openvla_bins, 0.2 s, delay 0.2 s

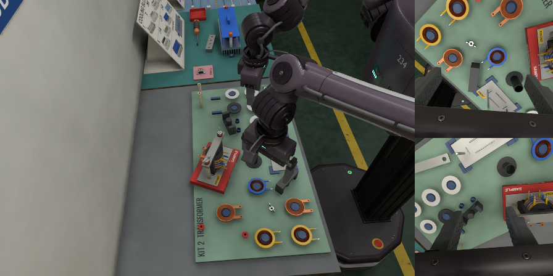R 137 -130 868, 9 61 79, -38 75 -53, 55. L 148 68 740, 9 61 79, -74 -49 46, 110. Base. Camera 1659, -9 -61 -79

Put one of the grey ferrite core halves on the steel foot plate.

120 134 152 131 143 150 93 128 128 128 128 128 128 255 128 128 128
